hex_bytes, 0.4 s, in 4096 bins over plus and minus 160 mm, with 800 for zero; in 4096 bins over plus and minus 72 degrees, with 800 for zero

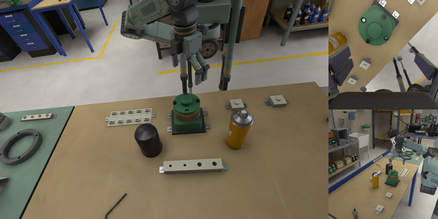R 26 370 480, 0 100 -1, -59 0 81, 120. Base. Camera 600, -11 75 65, 99 15 0

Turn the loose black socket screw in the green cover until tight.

done
